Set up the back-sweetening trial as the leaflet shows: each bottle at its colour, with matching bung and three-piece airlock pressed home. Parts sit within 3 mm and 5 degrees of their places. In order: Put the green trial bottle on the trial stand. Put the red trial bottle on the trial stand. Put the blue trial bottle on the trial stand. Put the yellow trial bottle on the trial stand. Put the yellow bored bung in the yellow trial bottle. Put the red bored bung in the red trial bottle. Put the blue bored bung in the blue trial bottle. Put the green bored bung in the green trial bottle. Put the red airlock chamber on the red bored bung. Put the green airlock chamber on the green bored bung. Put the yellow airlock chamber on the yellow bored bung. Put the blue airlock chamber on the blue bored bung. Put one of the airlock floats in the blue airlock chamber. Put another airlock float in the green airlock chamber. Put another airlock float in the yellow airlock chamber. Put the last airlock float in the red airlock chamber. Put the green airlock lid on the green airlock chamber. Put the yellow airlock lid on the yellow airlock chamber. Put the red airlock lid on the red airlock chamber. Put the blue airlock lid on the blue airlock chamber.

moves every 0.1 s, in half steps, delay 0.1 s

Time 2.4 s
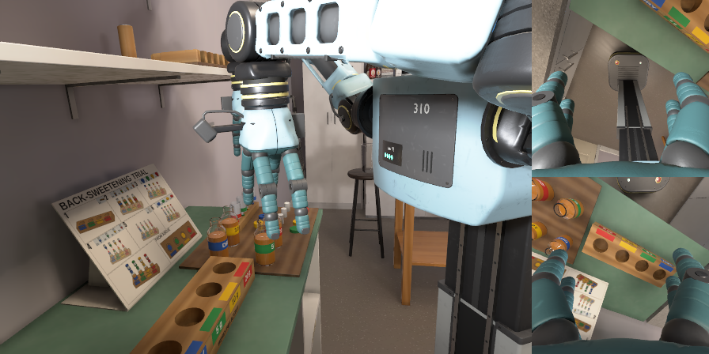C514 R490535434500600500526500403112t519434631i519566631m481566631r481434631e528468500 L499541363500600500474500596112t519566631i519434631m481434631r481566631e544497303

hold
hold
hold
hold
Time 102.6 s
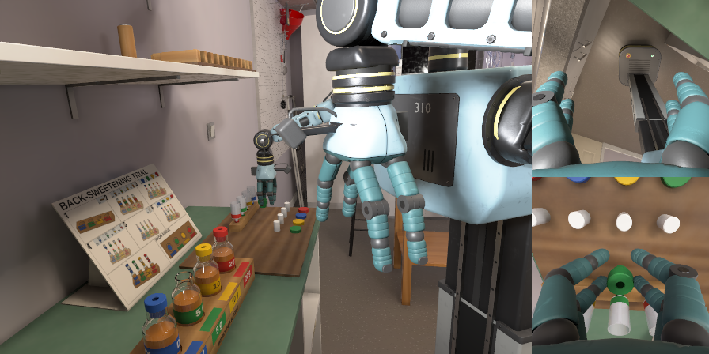C514 R494598548499600501481501402022t519481631i519519631m481522632r481478632e565516533 L523540342500600500474500596112t519566631i519434631m481434631r481566631e572503285

R473456359498496498500m500490497r500510497
R473458359e470506502
R473458359498496500500r500511497
R471456359498494500500m500489496
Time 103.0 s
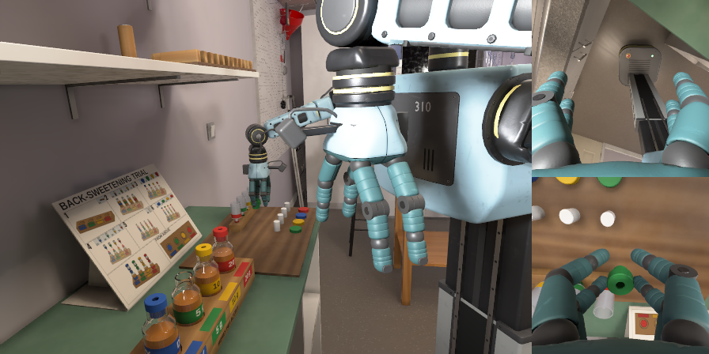C514 R489591525500600501483501402022t519481631i519519631m481522632r481478632e562514533 L523541342500600500474500596112t519566631i519434631m481434631r481566631e572503285

R471456359496492499500r500512496
R471456359496490499500m500488496
R471456359498488498500
R471456361498486500500r500513496
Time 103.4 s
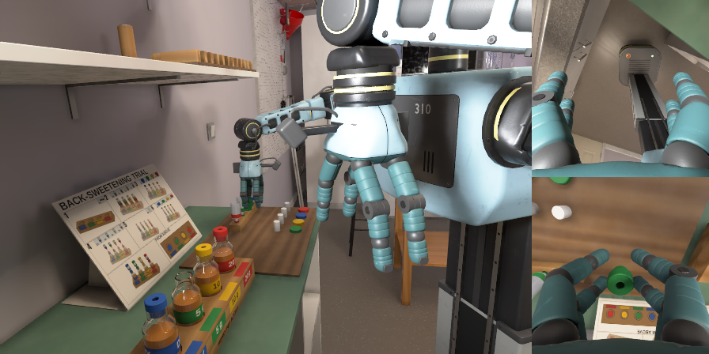C514 R484584503500600501486501401022t519481631i519519631m481522631r481478631e553516533 L524540342500600500474500596112t519566631i519434631m481434631r481566631e572503285

R471460361498486500500
R471462361498486500500m500487496
R471464359498486500500r500514496
R470468357498488500500m500486496
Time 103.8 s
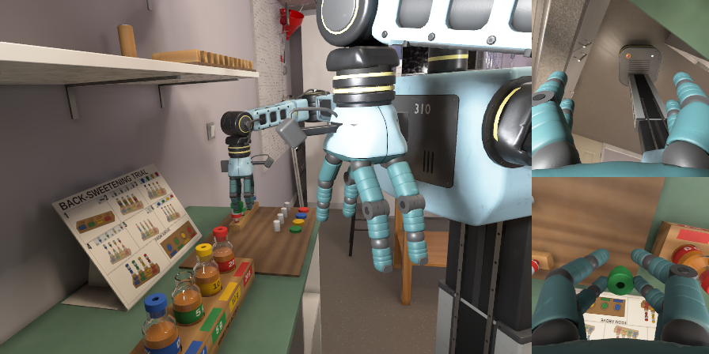C514 R478577480500600501494501400022t519481631i519519631m481522631r481478631e537518530 L524541342500600500474500596112t519566631i519434631m481434631r481566631e572503285

R470472357498488500500r500514495e379504434
R468474357498490500500
R469476359500490500500m500485496r500515495
R468482357500492500500
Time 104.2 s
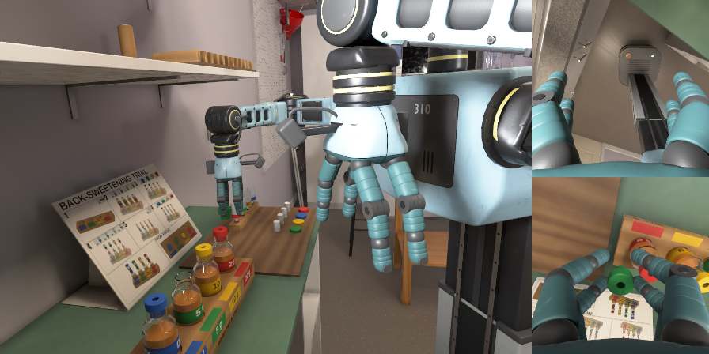C514 R473572457500600500501500400022t519481631i519519631m481522631r481479631e517519519 L523541342500600500474500596112t519566631i519434631m481434631r481566631e572503285

R468490357498492502500
R468498357498494502500m500484495r500515495
R468506357
R469514359498496502500r500516495
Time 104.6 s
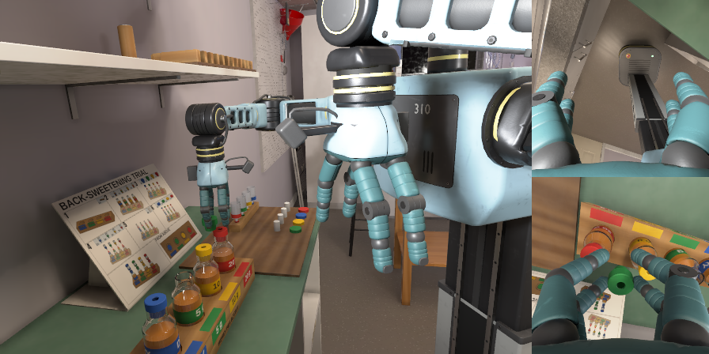C514 R467570434501600501505501400022t519481631i519519631m481521632r481479631e500520502 L523541342500600500474500596112t519566631i519434631m481434631r481566631e572503285

R470522367e452504377
R475528381m500483494
R481528400
R485524423r500517495
